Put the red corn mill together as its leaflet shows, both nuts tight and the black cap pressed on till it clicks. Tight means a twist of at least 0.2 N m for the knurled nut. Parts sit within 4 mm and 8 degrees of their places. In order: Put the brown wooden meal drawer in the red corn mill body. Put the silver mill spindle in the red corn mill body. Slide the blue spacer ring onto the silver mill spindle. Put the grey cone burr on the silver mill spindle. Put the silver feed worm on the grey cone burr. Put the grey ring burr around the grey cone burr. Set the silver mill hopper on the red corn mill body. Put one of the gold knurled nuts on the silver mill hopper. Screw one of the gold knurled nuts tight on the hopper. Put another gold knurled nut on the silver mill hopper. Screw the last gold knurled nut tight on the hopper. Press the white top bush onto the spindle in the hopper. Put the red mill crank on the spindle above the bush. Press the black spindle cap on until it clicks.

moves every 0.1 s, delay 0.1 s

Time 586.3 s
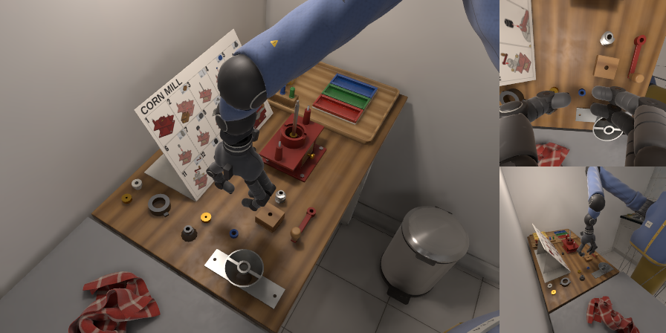C551 R492687383501600500586499449030t500471659i515523660m485524660e583552421

R490518481
R495511490
R498504495500500501500
hold
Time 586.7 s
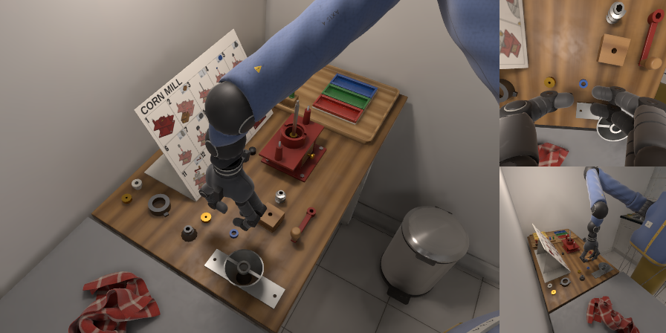C551 R488694376501600500586499449026t500475659i515523660m485523660e574558419

hold
R500499499
R500505499
R501515499
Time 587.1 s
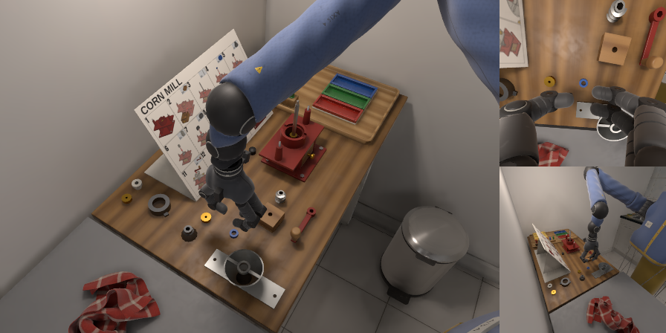C551 R488694376500600500586500449026t500475658i515523660m485523660e573558420

R501525498
R500531498e491522505
R500532498e492521505
R500529498500500501500e494521505
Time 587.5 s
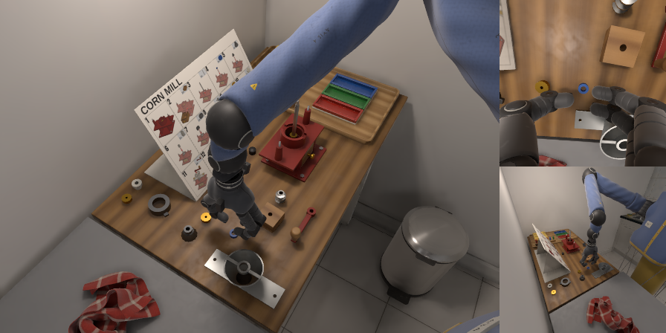C551 R488706376500600500586500449026t500475658i515523660m485523660e570565421

R500523498
R500516498
R500509499
hold
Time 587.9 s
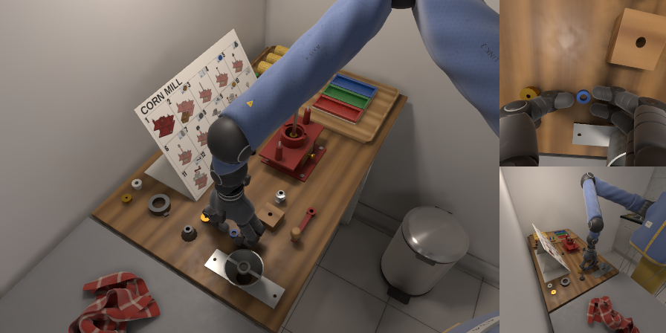C551 R488715375500600500586500449026t500475658i515523660m485523660e568572422

hold
R500499499
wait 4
R500500499t500503500i500496500m500496500
Rt500504500i500495500m500495500
